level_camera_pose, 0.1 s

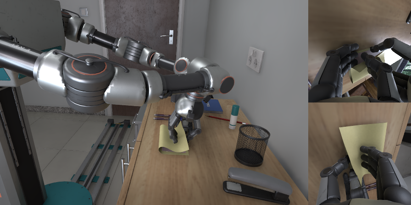R 91 371 600, -24 97 2, -97 -24 8, 22, tips 0 -29 146, 23 10 147, 0 11 147, -23 10 147. L 118 375 654, -3 84 -54, -9 -54 -84, 6, tips 0 12 145, 23 -11 146, 0 -12 147, -23 -11 147. Base. Camera 397, 1 38 92, 100 -2 0
R523593400476597502403476508022t500500500i500500500m500500500r500500500 L530594413497584446491446416006t500500500i500500500m500500500r500500500 B500500500

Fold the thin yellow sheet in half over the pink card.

R523593400476597502403476508041t500478499 L530595414498584446491446416009m500498501r500487504
